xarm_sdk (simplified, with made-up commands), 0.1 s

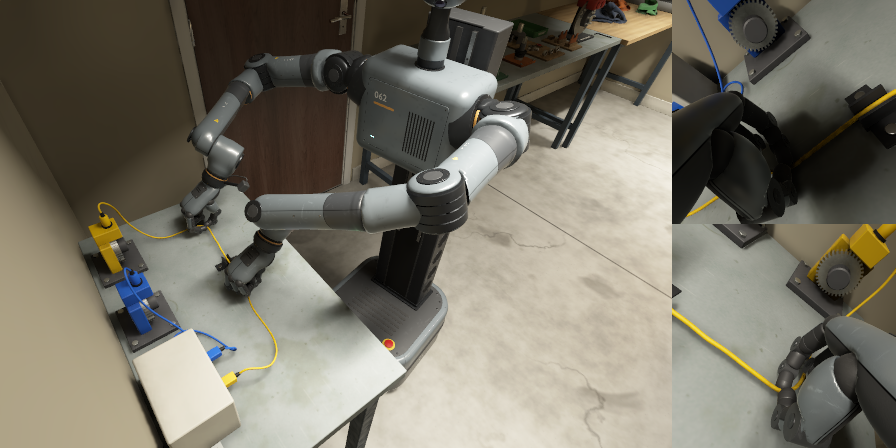R 512 -330 4, -1 -1 -100, 97 -23 0, 0, tips 18 39 107, 24 48 108, 6 45 64, -14 43 56. L 563 -93 1, 0 1 -100, -99 15 0, 0, tips 18 -39 108, 24 -51 109, 6 -45 63, -14 -43 56. Base. Camera 881 416 769, -57 -45 -69, -65 75 5
right.set_servo_cartesian([512.1, -329.5, 4.3, -179.8, 0.5, 76.9])
right.set_gripper_position(0)
right.move_thumb(17.5, 38.9, 106.6)
right.move_index(24.1, 48.5, 107.7)
right.move_middle(5.6, 44.9, 63.6)
right.move_ring(-13.5, 42.5, 56.3)
left.set_servo_cartesian([563.0, -93.5, 1.2, -179.8, 0.6, -98.5])
left.set_gripper_position(0)
left.move_thumb(17.5, -38.5, 107.7)
left.move_index(24.2, -50.5, 109.4)
left.move_middle(5.6, -45.0, 63.0)
left.move_ring(-13.5, -42.6, 56.2)
base.move(0.0, 0.0, 0.0)

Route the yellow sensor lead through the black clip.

right.set_servo_cartesian([511.7, -330.7, 2.1, -179.8, 0.5, 76.9])
right.move_thumb(18.8, 48.9, 101.2)
right.move_index(23.2, 39.9, 102.0)
right.move_middle(5.6, 45.0, 63.6)
right.move_ring(-13.4, 42.6, 56.2)
left.set_servo_cartesian([562.9, -92.1, -1.1, -179.8, 0.6, -98.4])
left.move_thumb(19.0, -49.0, 102.5)
left.move_index(23.3, -40.0, 102.2)
left.move_middle(5.6, -45.1, 63.0)
left.move_ring(-13.4, -42.3, 56.9)
base.move(0.1, 0.0, 0.0)
